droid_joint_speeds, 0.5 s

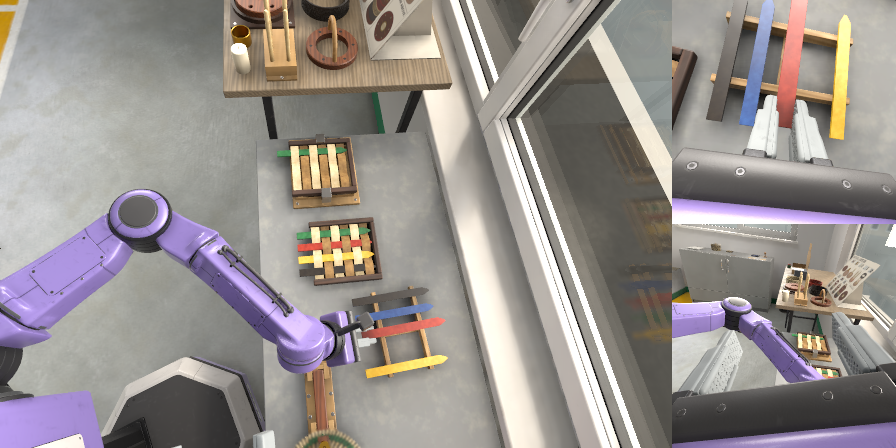R joints 150 65 61 138 -8 -9 120, 371 -3 436, 30 95 -7, 92 -27 30, 94. L joints 84 29 85 96 28 70 45, 622 26 72, 64 -19 -75, -29 -96 0, 17. Torso joints 591. Camera 491 31 851, 22 30 -93, 89 -45 7

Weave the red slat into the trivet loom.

[0.02, -0.01, 0.00, -0.01, 0.01, -0.01, 0.02, 0.00, -0.01, 0.67, 0.01, 0.47, 0.09, -0.14, -0.15, 1.00, -0.007]
